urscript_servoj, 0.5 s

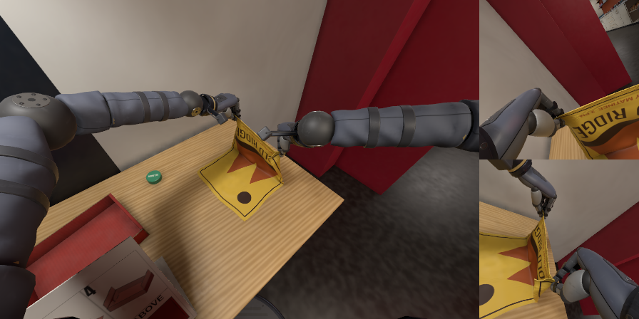R joints 102 43 -112 117 47 -63 86, 550 -133 1005, 9 1 -100, 99 7 9, 0, tips 15 33 124, 17 47 124, 6 46 63, -11 43 55, -22 42 50. L joints 93 22 -115 70 85 -9 17, 724 13 1003, 30 -27 -91, -68 61 -41, 0, tips 13 -43 124, 22 -52 126, 2 -49 125, -13 -47 122, -28 -49 109. Torso joints 733. Base. Head 0 49. Camera 129 -1 1441, 66 0 -75, 0 -100 0
servoj([1.7748, 0.7433, -1.9572, 2.0429, 0.8255, -1.1046, 1.4939]) # right
rq_move(255) # right
set_thumb([0.015, 0.033, 0.124]) # right
set_index([0.017, 0.047, 0.124]) # right
set_middle([0.006, 0.046, 0.063]) # right
set_ring([-0.011, 0.043, 0.055]) # right
set_little([-0.022, 0.042, 0.050]) # right
servoj([1.6316, 0.3865, -1.9999, 1.2168, 1.4884, -0.1542, 0.3014]) # left
rq_move(255) # left
set_thumb([0.013, -0.043, 0.124]) # left
set_index([0.022, -0.052, 0.126]) # left
set_middle([0.002, -0.049, 0.125]) # left
set_ring([-0.013, -0.047, 0.122]) # left
set_little([-0.028, -0.049, 0.109]) # left
set_torso([0.733])
set_base([0.000, 0.000, 0.0000])
set_head([-0.0011, 0.8521])

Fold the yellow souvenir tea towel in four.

servoj([1.6724, 0.5893, -1.9564, 2.1049, 0.7325, -1.2437, 1.6835]) # right
set_thumb([0.019, 0.067, 0.108]) # right
set_index([0.024, 0.014, 0.102]) # right
set_ring([-0.010, 0.044, 0.055]) # right
servoj([1.5226, 0.5914, -1.9020, 1.4208, 1.1393, -0.1974, 0.4893]) # left
set_thumb([0.019, -0.077, 0.106]) # left
set_index([0.019, -0.029, 0.115]) # left
set_middle([0.004, -0.040, 0.120]) # left
set_base([0.000, 0.000, 0.0002])
set_head([-0.0011, 0.8550])
